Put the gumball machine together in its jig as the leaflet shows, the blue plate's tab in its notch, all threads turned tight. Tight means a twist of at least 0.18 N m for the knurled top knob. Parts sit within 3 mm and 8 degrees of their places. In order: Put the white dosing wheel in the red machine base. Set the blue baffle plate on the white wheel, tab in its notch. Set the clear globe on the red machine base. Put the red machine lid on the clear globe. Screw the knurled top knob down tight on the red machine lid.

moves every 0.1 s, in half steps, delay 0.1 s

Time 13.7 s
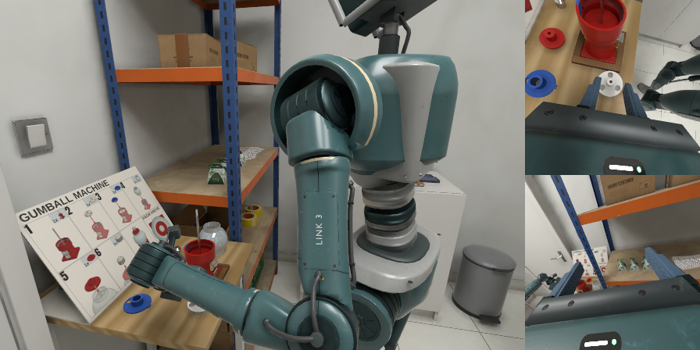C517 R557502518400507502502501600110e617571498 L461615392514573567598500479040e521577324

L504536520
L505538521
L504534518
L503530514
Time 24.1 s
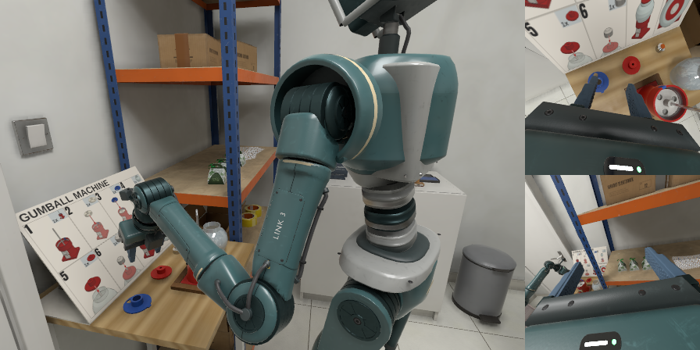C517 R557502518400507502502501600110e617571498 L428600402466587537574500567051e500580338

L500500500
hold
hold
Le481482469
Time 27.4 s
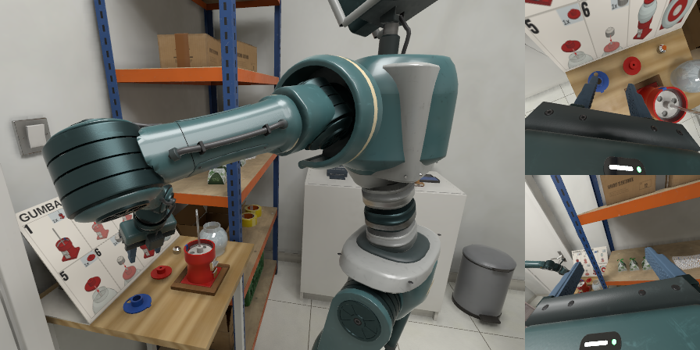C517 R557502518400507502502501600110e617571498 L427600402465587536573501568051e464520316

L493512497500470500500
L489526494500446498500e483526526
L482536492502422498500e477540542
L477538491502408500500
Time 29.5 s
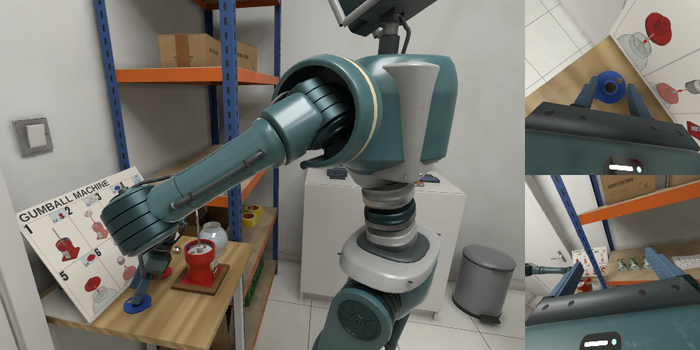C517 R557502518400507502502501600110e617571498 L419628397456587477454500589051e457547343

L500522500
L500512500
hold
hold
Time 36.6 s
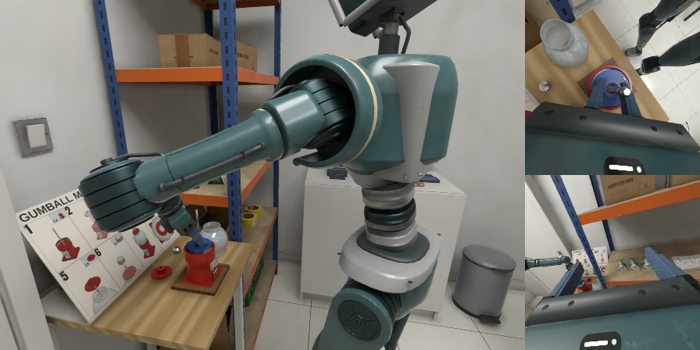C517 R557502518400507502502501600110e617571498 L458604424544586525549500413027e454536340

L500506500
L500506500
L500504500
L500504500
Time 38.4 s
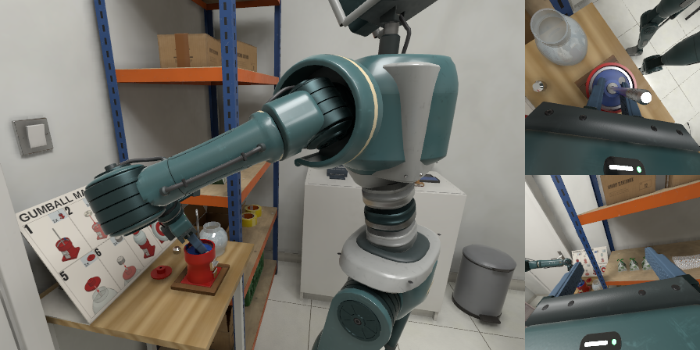C517 R557502518400507502502501600110e617571498 L458609424544586524549500413027e454538342

L500504500500500500517
hold
hold
hold
hold
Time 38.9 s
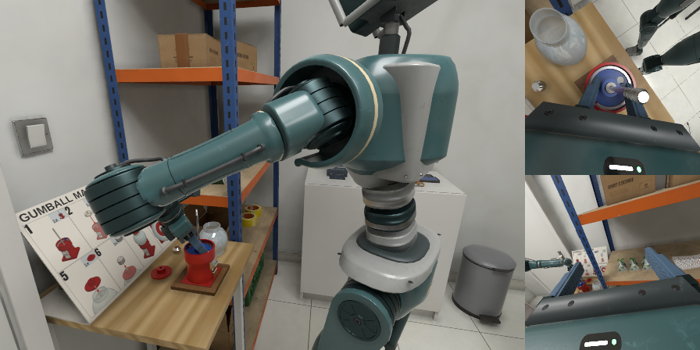C517 R557502518400507502502501600110e617571498 L458610424544586524549500413044e454538342

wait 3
L493494497
L484484493
L468468487
L459458489500498500534
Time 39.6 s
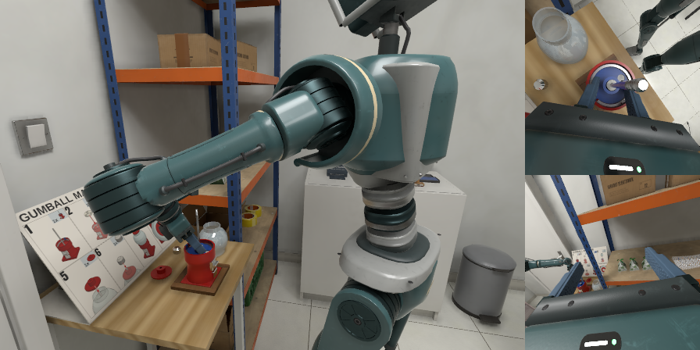C517 R557502518400507502502501600110e617571498 L457608423544586524549500413044e454537341

L455462520503494497500
L458472559505488495500
L466484585505482493500
L473490598506480490500
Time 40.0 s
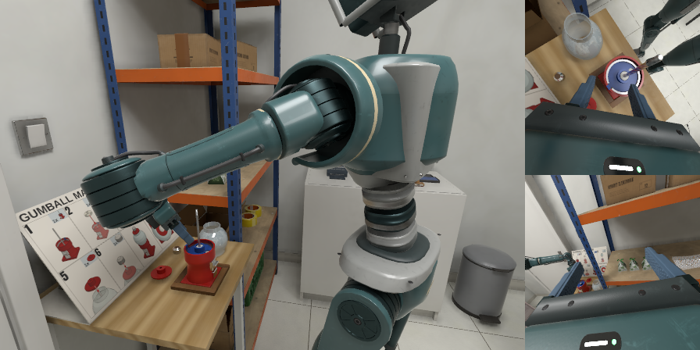C517 R557502518400507502502501600110e617571498 L447600428545585528553500415064e452536345

L489494597508476490500
L507492595510472490500
L524490581512470491500
L541492567512470491500
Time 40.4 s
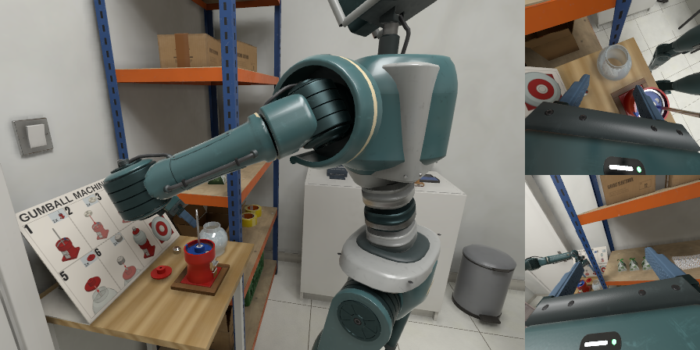C517 R557502518400507502502501600110e617571498 L445598449545579541568500426078e451541359

L557494543510472492500
L562494521510476492500
L551494509509482494500e504498470
L531496503505490497500
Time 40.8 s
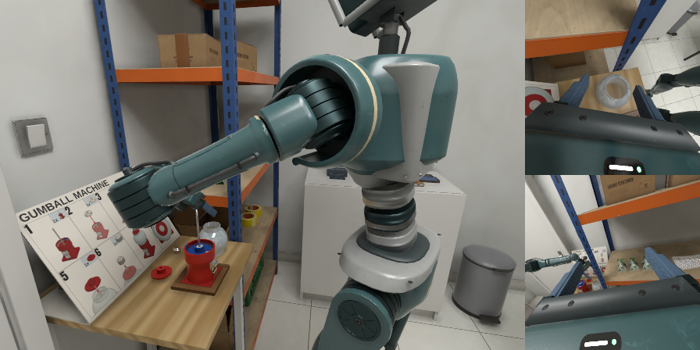C517 R557502518400507502502501600110e617571498 L456597460540573556582500442078e453544357

L515498501
hold
L500500500500500500500
hold
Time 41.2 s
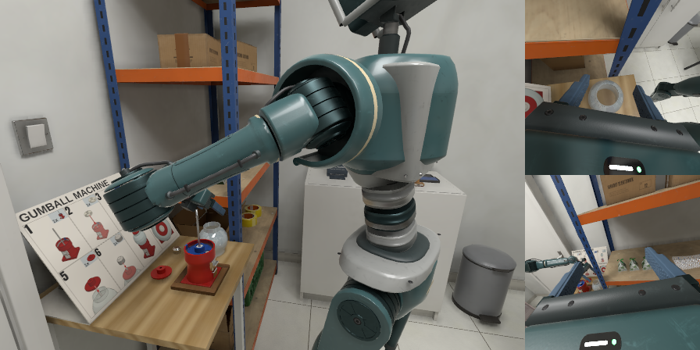C517 R557502518400507502502501600110e617571498 L461596460538571560584500446078e453543354

hold
L500514500
L500528500
L500540502
L500546502
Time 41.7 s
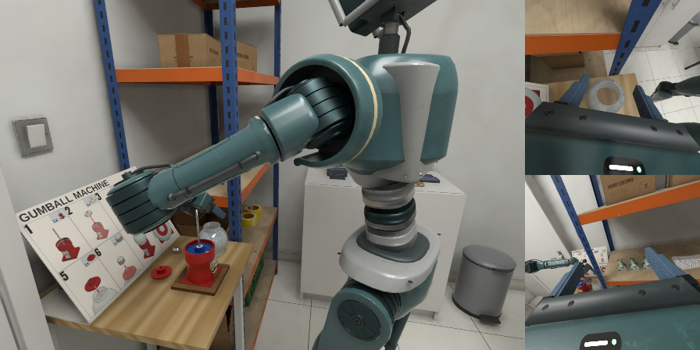C517 R557502518400507502502501600110e617571498 L461600460538571560584500446078e453544355

L500544500
L500534500
L500528500
L500522500
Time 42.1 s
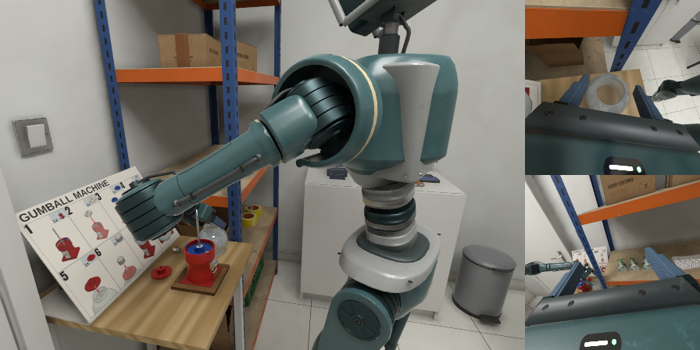C517 R557502518400507502502501600110e617571498 L461609460538571560584500446078e455548357

L500512500
hold
hold
L500500500500500500472
hold
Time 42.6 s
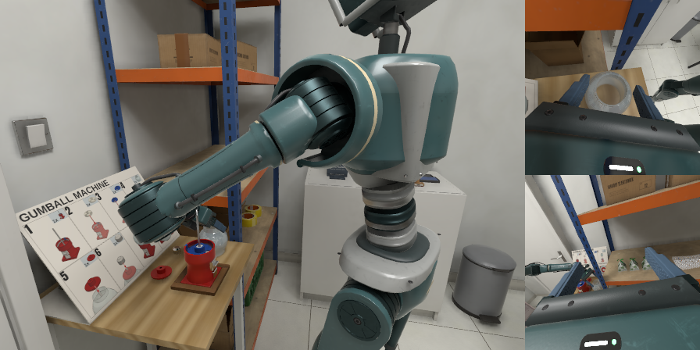C517 R557502518400507502502501600110e617571498 L461611460538571560584500446078e456550357

hold
hold
hold
hold
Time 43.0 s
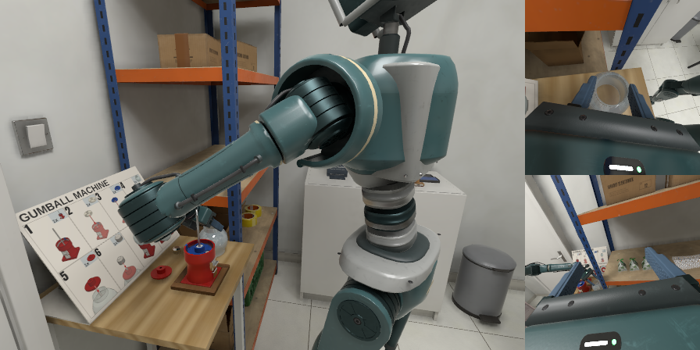C517 R557502518400507502502501600110e617571498 L461611460538571560584500446055e456550357

L500500500500500500492
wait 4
L500488500
L500472500
L500450498
L499432494500498500500
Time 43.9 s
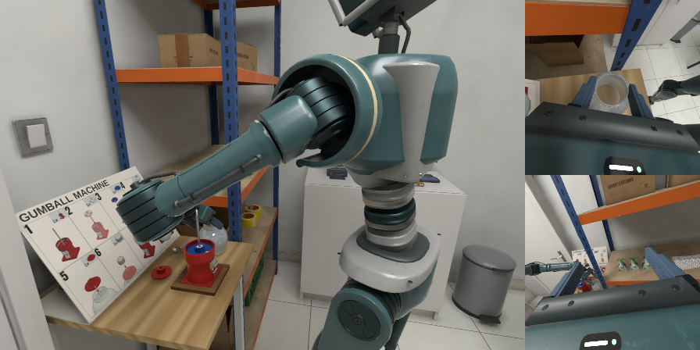C517 R557502518400507502502501600110e617571498 L461608460538571560584500446055e455549356

L498416484
L501406475500496500500
L500402471500496500500
L500402471500496500500
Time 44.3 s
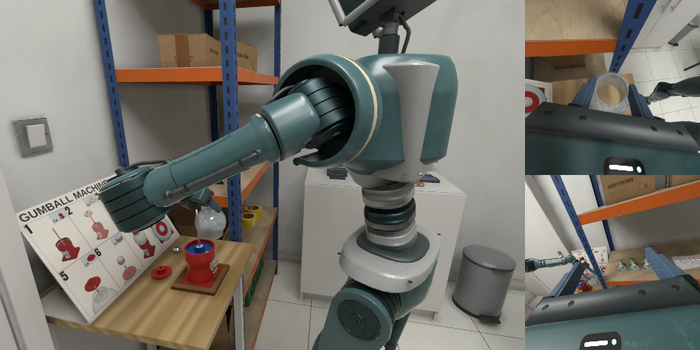C517 R557502518400507502502501600110e617571498 L460591457536571561586500448055e453540350

L499402469500496498500
L499402466500496500500
L499406459500496500500
L498410453502494500500
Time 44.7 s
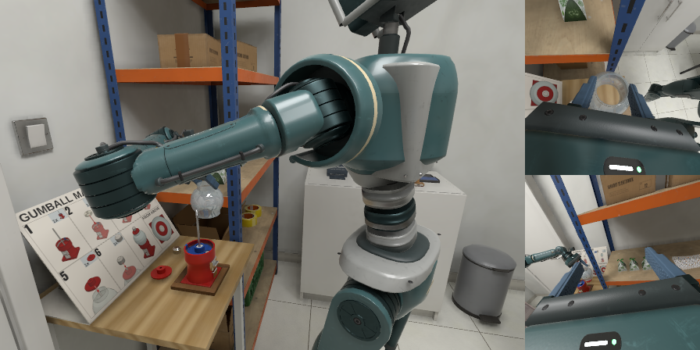C517 R557502518400507502502501600110e617571498 L460569450534571562587501451055e452530341

L497412448502492500500
L497420441500492498500
L497458429500490498500
L495500421500488500500
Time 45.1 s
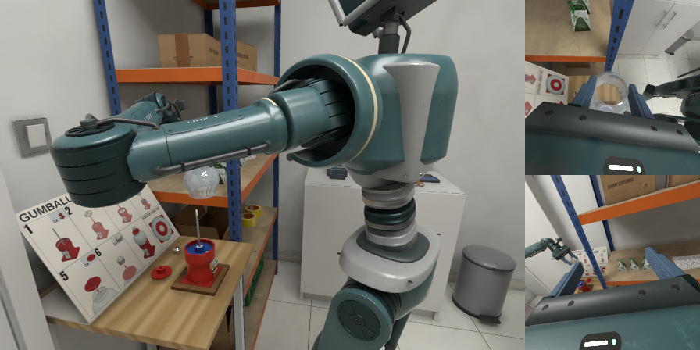C517 R557502518400507502502501600110e616571498 L459549438530571564590500457055e455521329

L496542444500492500500
L496570472
L498582492
L498582498
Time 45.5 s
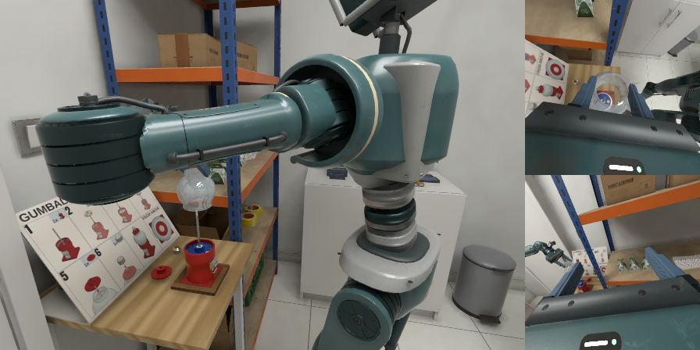C517 R557502518400507502502501600110e617571498 L458556426527571566593500462055e463516317

L498580500
L500576500
L500556500
L500534500
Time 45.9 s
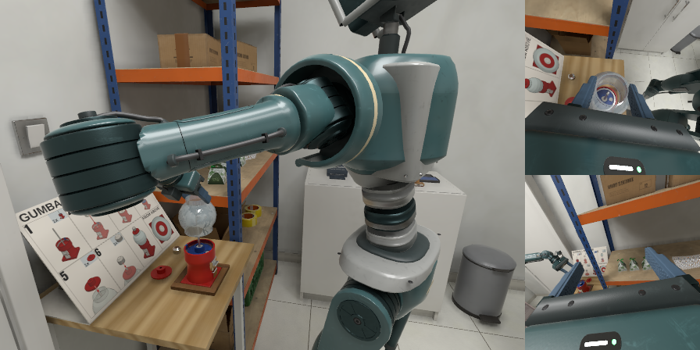C517 R557502518400507502502501600110e617571498 L458574426527571566592500462055e462520318

L500516498
hold
hold
hold
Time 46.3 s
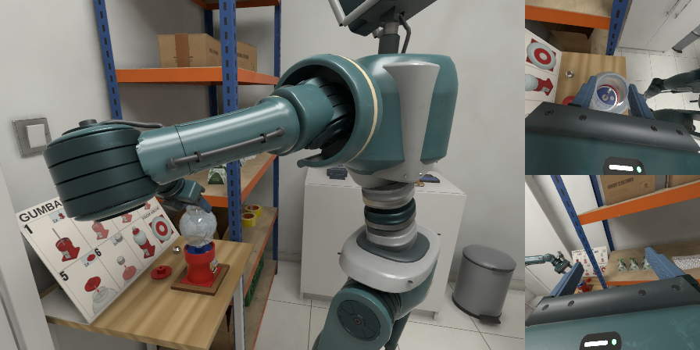C517 R557502518400507502502501600110e617571498 L458579425527571565593500462055e462521319

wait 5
L498506502
L497514503
L497520503
L498520500
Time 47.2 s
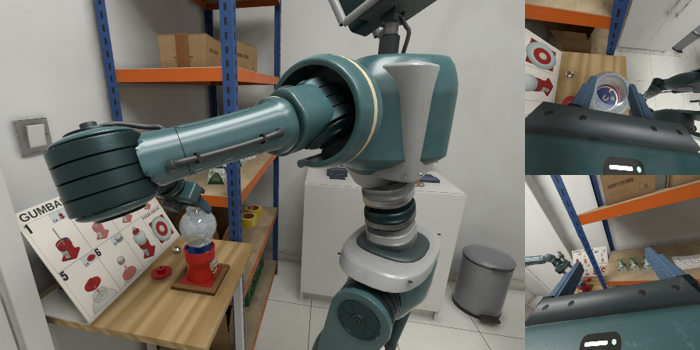C517 R557502518400507502502501600110e617571498 L458580426527571565592500462055e462522319

L500518498
L500514500
L500510500
L500508500
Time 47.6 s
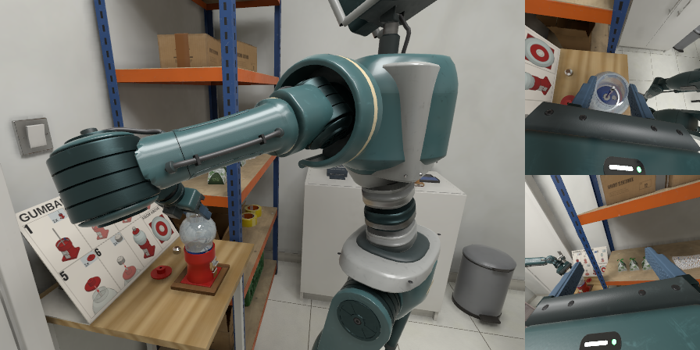C517 R557502518400507502502501600110e617571498 L457584426527571565593500462055e461523320

L500508500
L500510500
L500512500e497496503
L500514500
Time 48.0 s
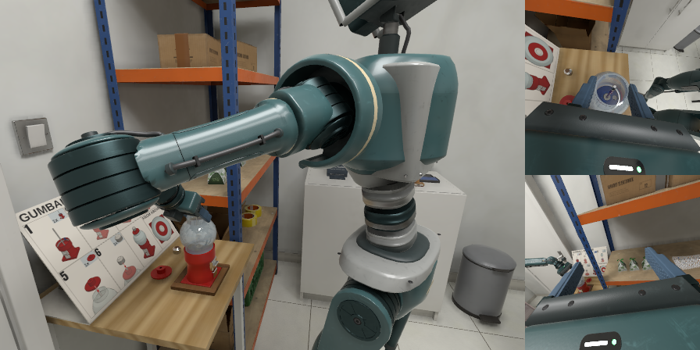C517 R557502518400507502502501600110e617571498 L457586426527571566592500462055e461524321

hold
hold
hold
L500504500500500500513
